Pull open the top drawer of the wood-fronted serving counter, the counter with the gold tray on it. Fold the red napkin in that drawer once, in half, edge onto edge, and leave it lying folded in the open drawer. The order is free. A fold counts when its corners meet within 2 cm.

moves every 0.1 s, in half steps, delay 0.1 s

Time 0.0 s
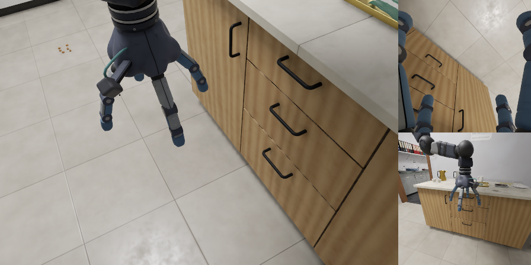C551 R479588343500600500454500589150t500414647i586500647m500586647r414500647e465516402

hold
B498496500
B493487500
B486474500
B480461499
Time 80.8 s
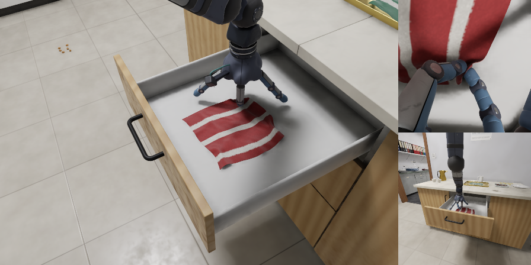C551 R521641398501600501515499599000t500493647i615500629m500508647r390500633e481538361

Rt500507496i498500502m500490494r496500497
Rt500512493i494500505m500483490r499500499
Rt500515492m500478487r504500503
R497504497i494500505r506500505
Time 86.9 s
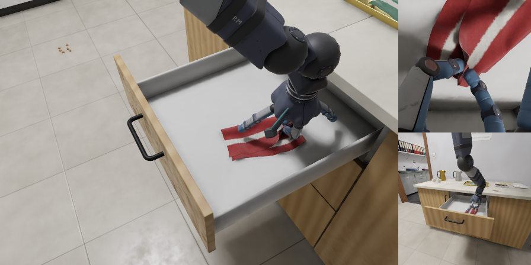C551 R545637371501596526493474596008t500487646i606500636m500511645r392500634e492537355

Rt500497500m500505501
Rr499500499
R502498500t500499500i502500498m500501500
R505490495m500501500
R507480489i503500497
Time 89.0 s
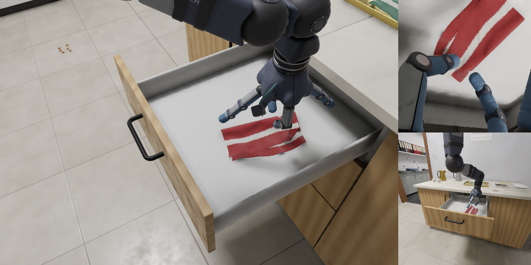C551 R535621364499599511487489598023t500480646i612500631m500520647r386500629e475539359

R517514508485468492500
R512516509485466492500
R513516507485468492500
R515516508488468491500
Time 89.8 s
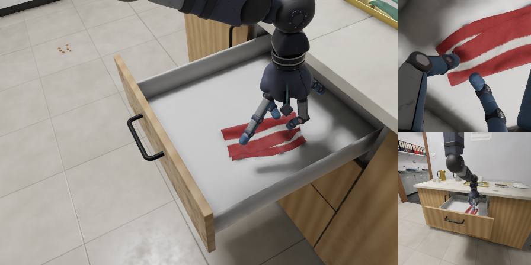C551 R541628367509599494442510581023t500480646i612500631m500520647r386500629e476539358

R513520507491468488500
R513520507493468488500
R511516507494474488500
R507512506496482493500
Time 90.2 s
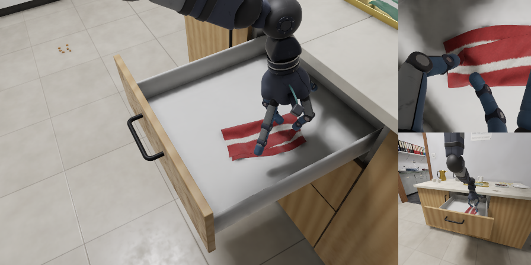C551 R545633369520597491426521564023t500480646i612500631m500520647r386500629e477539358

R502506500497490495500
R502500500
hold
hold
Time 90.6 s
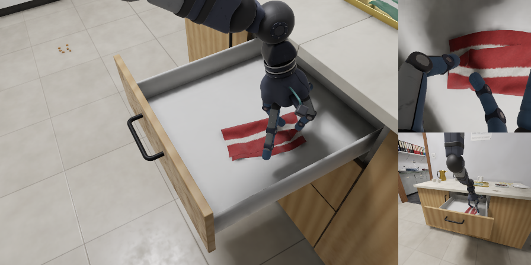C551 R546634369525596490421526556023t500480646i612500631m500520647r386500629e476539358

R503512503
R507522506
R509522504
R504516499
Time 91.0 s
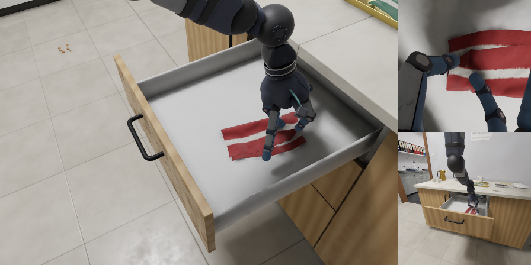C551 R546636370525596491422526556023t500480646i612500631m500520647r386500629e479539359

R503510497
R505504497
R505502497
R505500495
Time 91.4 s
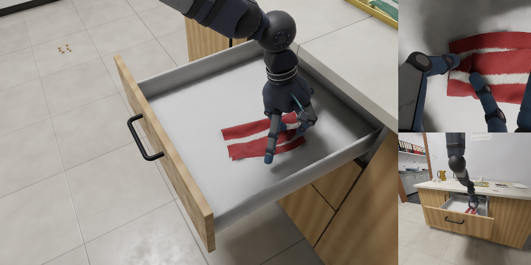C551 R548639370525596491422526556023t500480646i612500631m500520647r386500629e481539360

R507496496
R509492496
R509492496
R510494494
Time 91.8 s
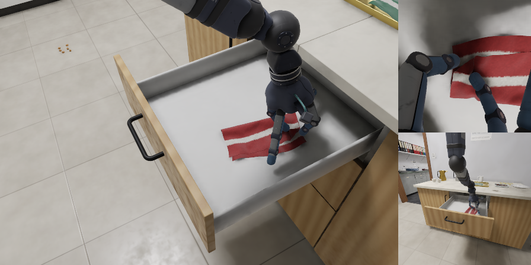C551 R549638369525596491422526556023t500480646i612500631m500520647r386500629e482539360

R510496494
R510496494
R505498495
hold
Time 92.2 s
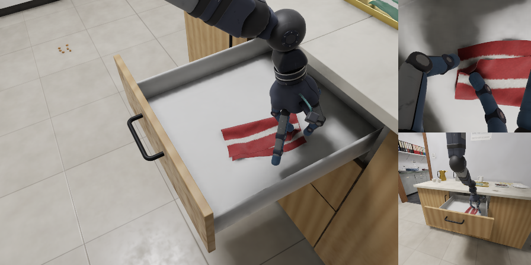C551 R551637367525596491422526556023t500480646i612500631m500520647r386500629e482538360

R500500500
hold
Rt500501500i502500498m500498500
R500502500503500505500t500505500m500495500
R498504500504500507500
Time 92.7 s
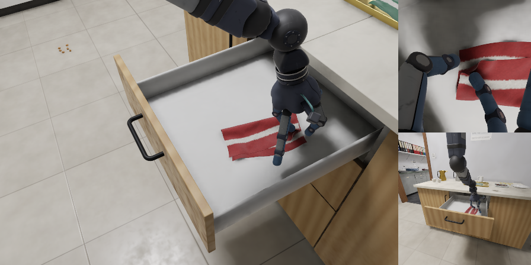C551 R551637367525596491421525556022t500481646i612500632m500519647r386500629e483538360

R500506500504500507500t500505500m500495500
R496506501506500508500t500505500m500495500
R498506501507500506500t500505500m500495500
R498506501507500506500t500505500m500495500
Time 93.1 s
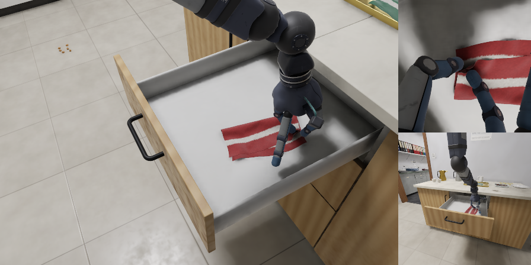C551 R551638367519598495420519557009t500488647i612500632m500513647r386500629e485538360

R500506502505500505500t500505500m500494500
R500504500503500505500t500505500m500494500
R498502501t500505500m500494500
Rt500506500m500493501
